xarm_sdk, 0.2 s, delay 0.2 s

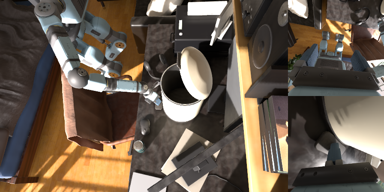R 642 -576 36, 56 -24 -79, 66 -45 60, 0. L 509 2 650, 0 0 -100, 0 -100 0, 94. Camera 754 -1020 1237, -16 37 -92, 99 11 -13
right.set_servo_cartesian([642.2, -576.3, 35.7, 142.9, -5.4, 59.7])
right.set_gripper_position(0)
left.set_servo_cartesian([508.5, 2.1, 650.2, 179.9, -0.2, 0.0])
left.set_gripper_position(850)

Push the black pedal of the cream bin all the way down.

right.set_servo_cartesian([642.9, -575.9, 20.9, 143.7, -5.7, 59.7])
right.set_gripper_position(3)
left.set_servo_cartesian([511.3, 0.0, 649.5, 180.0, 0.0, 0.0])
